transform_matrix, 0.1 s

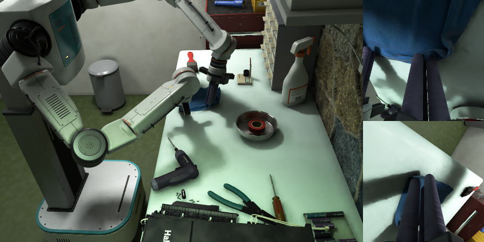R 530 -4 21, -17 57 -80, -95 12 29, 10. L 648 16 27, -22 -15 -96, 90 36 -26, 9. Camera 690 -1130 808, -12 79 -61, 99 9 -7
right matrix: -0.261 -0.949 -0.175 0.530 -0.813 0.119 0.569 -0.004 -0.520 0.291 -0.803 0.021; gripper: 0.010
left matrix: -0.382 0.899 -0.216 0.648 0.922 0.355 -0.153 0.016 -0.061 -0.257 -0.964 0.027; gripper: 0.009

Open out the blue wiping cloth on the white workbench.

right matrix: -0.261 -0.949 -0.175 0.529 -0.814 0.119 0.568 -0.005 -0.518 0.291 -0.804 0.019
left matrix: -0.382 0.900 -0.208 0.651 0.922 0.356 -0.152 0.014 -0.063 -0.250 -0.966 0.021; gripper: 0.020
